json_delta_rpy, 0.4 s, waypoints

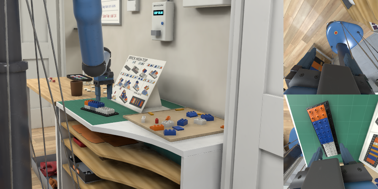R 529 -8 79, 0 0 -100, 91 -41 0, 58. L 134 225 100, -9 -2 -100, 0 -100 2, 94. Base. Camera -1000 -957 451, 88 42 -19, 43 -90 1

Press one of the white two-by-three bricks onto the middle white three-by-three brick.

{"right": {"position": {"x": -1.6, "y": -145.0, "z": -0.2}, "rotation": {"roll": -0.1, "pitch": 0.2, "yaw": -24.1}}, "left": {"position": {"x": 0.2, "y": -0.3, "z": 0.0}}, "base": {"forward": -0.1, "left": 0.0, "turn_left": 0.0}}
